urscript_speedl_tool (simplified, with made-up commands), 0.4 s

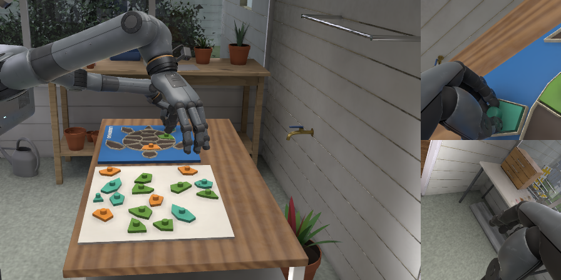R -40 330 903, 0 100 0, 62 0 -79, 96, tips 17 -13 122, 29 106 123, 6 107 125, -18 107 121. L -166 718 2103, 2 100 1, -97 2 -23, 12, tips 16 -33 123, 25 -62 124, 6 -61 124, -14 -43 56. Base. Camera 1560, 2 35 94, 100 -4 0

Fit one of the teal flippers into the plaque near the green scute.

right: speedl(in_tool([0.000, 0.000, 0.000, 0.00, 0.00, 0.00]), a=5)
right: rq_move(0)
right: set_thumb([0.000, 0.000, 0.000])
right: set_index([0.000, 0.000, 0.000])
right: set_middle([0.000, 0.000, 0.000])
right: set_ring([0.000, 0.000, 0.000])
left: speedl(in_tool([0.000, -0.001, -0.018, 0.00, 0.00, 0.00]), a=5)
left: rq_move(187)
left: set_thumb([-0.002, 0.032, 0.003])
left: set_index([0.003, -0.028, 0.003])
left: set_middle([0.000, -0.028, 0.003])
left: set_ring([0.000, 0.001, 0.004])
set_base([0.000, 0.000, 0.000])
